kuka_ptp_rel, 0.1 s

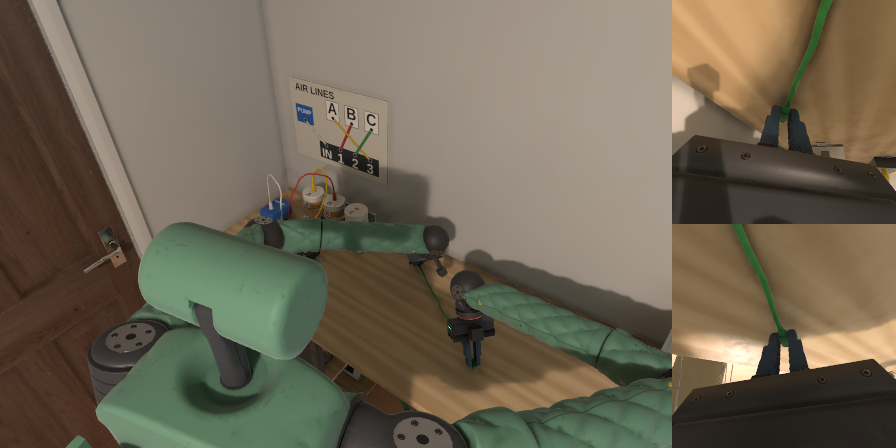R joints 73 53 -93 114 -94 101 31, 598 -282 37, -37 -23 -90, 53 -85 0, 12. L joints 75 12 -93 74 -132 86 -77, 938 -46 27, 40 30 -87, -59 81 0, 13. Torso joints 716. Base. Camera -198 -292 1094, 71 34 -61, 38 -92 -6

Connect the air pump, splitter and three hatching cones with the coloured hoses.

R: PTP_REL {A1 1.33, A2 -0.11, A3 1.00, A4 1.21, A5 0.94, A6 0.52, A7 0.61}
R: GRIP(0.0)
L: PTP_REL {A1 0.34, A2 1.25, A3 1.08, A4 1.46, A5 1.62, A6 1.31, A7 0.65}
L: GRIP(0.3)
